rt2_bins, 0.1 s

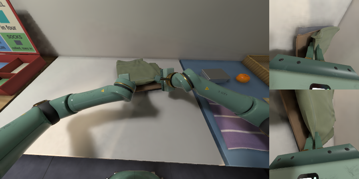R 614 -127 58, 69 37 -62, 63 13 77, 8. L 581 42 56, 77 1 -64, 64 11 76, 7. Base. Head 0 50. Camera 207 0 448, 64 0 -76, 0 -100 0

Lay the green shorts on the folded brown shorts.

0 128 128 128 128 128 128 202 128 128 128 128 128 128 215 128 128 128 128 128
